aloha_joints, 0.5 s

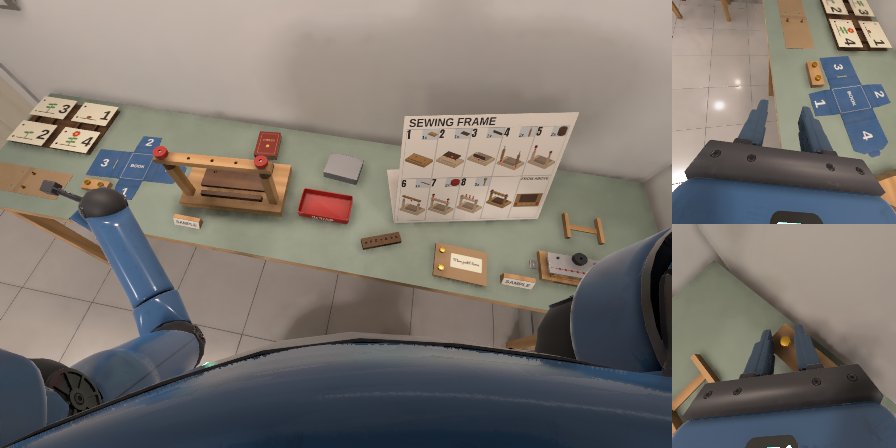R joints 79 37 45 23 -40 147, 273 -897 60, 38 -61 -70, -85 -53 0, 30. L joints 27 12 94 -25 -63 -148, 553 554 128, 41 64 -65, 84 -54 0, 44. Torso joints 702. Base. Camera 93 -8 808, 45 -5 -89, -12 -99 0
[0.475, 0.214, 1.639, -0.440, -1.102, -2.575, 0.47, 1.375, 0.646, 0.780, 0.404, -0.700, 2.566, 0.32, 0.702, 0.000, 0.000, 0.000]

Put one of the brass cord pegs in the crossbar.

[0.475, 0.214, 1.639, -0.440, -1.102, -2.575, 0.47, 1.375, 0.647, 0.776, 0.405, -0.698, 2.565, 0.07, 0.702, 0.000, 0.000, 0.000]
